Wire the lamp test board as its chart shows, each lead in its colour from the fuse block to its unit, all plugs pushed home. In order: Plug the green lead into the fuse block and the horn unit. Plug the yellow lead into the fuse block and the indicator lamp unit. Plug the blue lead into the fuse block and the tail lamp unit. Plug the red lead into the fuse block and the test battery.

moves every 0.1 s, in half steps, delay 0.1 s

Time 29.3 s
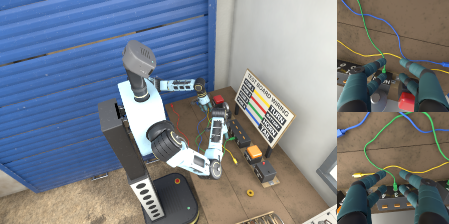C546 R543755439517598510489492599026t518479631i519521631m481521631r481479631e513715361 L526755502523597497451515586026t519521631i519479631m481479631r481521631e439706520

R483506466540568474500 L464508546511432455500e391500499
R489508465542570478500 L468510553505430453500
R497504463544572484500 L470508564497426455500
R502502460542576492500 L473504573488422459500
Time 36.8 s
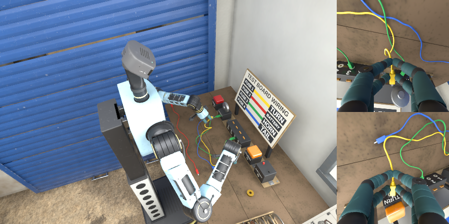C546 R550759403505593536481465592000t518495631i519505631m481511631r481489631e500710324 L530759472532594510463503593000t519505631i519493631m481488631r481511631e450717503

R558564508495484512500 L574560452488520551500
R550544510495490512500 L563546477490512538500
R538528510497494511500 L549532492490506527500
R523514508 L531518501
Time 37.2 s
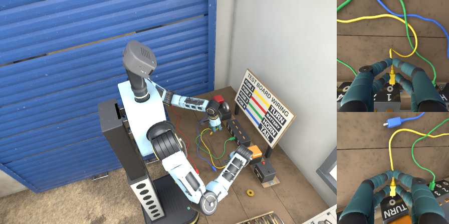C546 R559769403495594535475465590000t518495631i519505631m481511631r481489631e507712332 L542768464506600503474499596000t519505631i519493631m481488631r481511631e469713492

hold
R502500503498500501500
hold
hold
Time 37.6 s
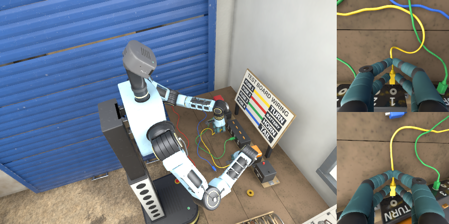C546 R561770404493594534475465590000t518495631i519505631m481511631r481489631e508712335 L544770464502600501474500597000t519505631i519493631m481488631r481511631e471712491

hold
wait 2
R496498500 L497498502
L498500504
R497498502
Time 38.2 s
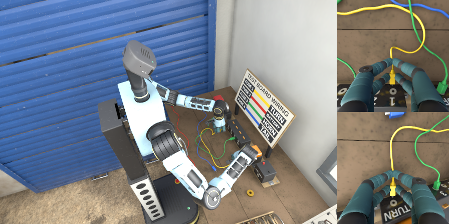C546 R561770404493594534475466590000t518495631i519506631m481511631r481489631e508712335 L544770464502600501474500597000t519505631i519493631m481488631r481511631e471712491

L497500502
hold
hold
hold
hold
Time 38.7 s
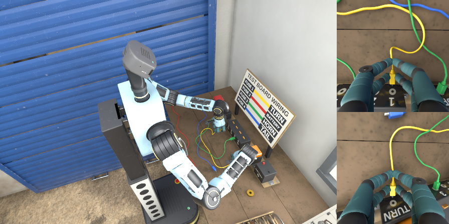C546 R561770405493594534475466590000t518495631i519506631m481511631r481489631e508712335 L544770465502600501474500597000t519505631i519493631m481488631r481511631e471712491

R505500501500498500500 L506498503499498503500
R515500505502496499500 L515498505499498505500
R520500507502494499500 L523498508499498505500
R523500508 L523498508
R521498509 L522496506
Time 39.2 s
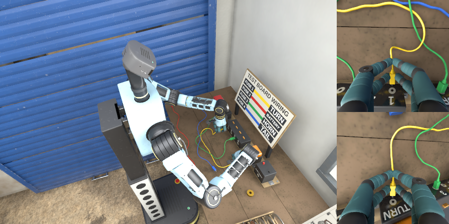C546 R563771405492594534473465590000t518495631i519506631m481511631r481489631e510711337 L547770465500600500473500596000t519505631i519493631m481488631r481511631e475710489

R518498508499498498500 L517498506
R517498506 L517498506
R516498504 L516498504
R516498504 L517498506
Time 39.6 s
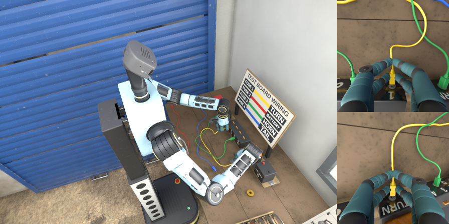C546 R566771406492594534472465589000t518495631i519506631m481511631r481489631e512711339 L550770466499600500473500596000t519505631i519493631m481488631r481511631e477708488

R519498505 L520498507
R522498506 L523498508
R526498508 L523500508
R526500508 L524500509
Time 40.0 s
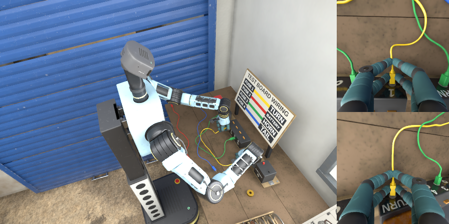C546 R568770406492594533471466589000t518495631i519506631m481511631r481489631e514711341 L551770466499600500473500596000t519505631i519493631m481488631r481511631e480706487

R525500506t500525484 L521502509
hold
L517500506
R511500503 L512500505
